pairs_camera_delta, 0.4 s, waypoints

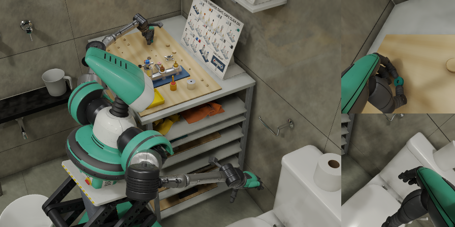R 277 300 1514, 3 75 66, 78 -44 45, 96, tips 15 -12 123, 21 106 124, 4 106 125, -13 107 122, -28 104 102. L -114 -407 2264, 4 74 67, -21 66 -72, 7, tips 18 -31 106, 18 -62 107, 7 -44 70, -10 -40 61, -21 -39 56. Base. Camera 2045, -4 -75 -67

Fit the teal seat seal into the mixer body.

R: position x=+0 y=+0 z=+0 | L: position x=+0 y=-1 z=-1 rotation rx=-0.2 ry=-0.1 rz=+0.2 grip=-7 thumb thumb_x=+1 thumb_y=-3 thumb_z=-1 index index_x=+1 index_y=+5 index_z=-1 middle middle_x=+0 middle_y=+0 middle_z=-5 ring ring_x=+0 ring_y=-1 ring_z=-4 little little_x=+0 little_y=-1 little_z=-3 | base forward=+0 left=+0 turn_left=+0.0
